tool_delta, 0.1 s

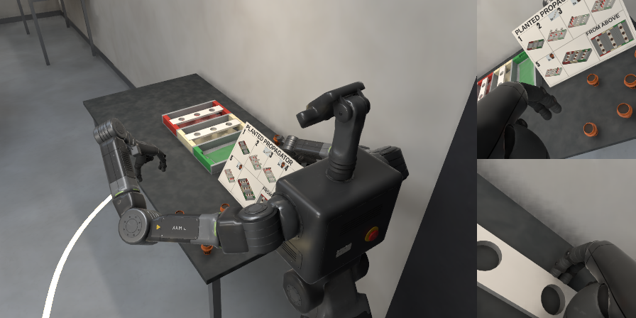R 310 1142 1471, 0 100 0, 84 0 54, 49, tips 15 15 124, 24 78 125, 6 78 125, -10 42 56, -22 41 51. L -287 824 1057, 0 100 -1, -71 0 -71, 72, tips 15 -3 124, 24 -90 126, 6 -90 125, -10 -40 66, -21 -39 60. Base. Camera 1157, 0 59 81, 100 -1 0

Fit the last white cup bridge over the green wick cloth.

R500500499500500500485t502522496i499487498m500488497r500502499l500500500 L500500500500500500499t500500500i500499500m500499500r500500500l500500500 B500500500
